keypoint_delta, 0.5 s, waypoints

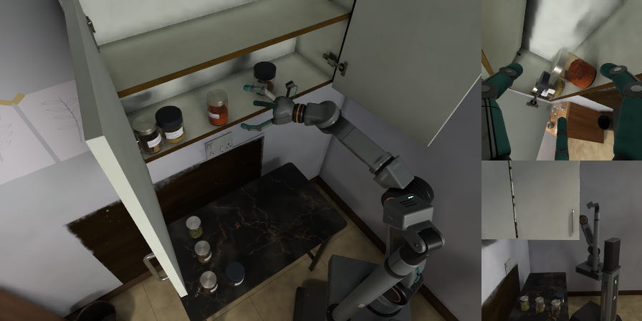R 28 652 750, -92 13 36, 12 99 -5, 121, tips 0 -69 147, 59 34 147, -59 35 147. Camera 1461, 0 78 62, 100 0 0

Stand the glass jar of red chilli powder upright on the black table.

R456518520502510499499488500t500506500i494497500m505496500
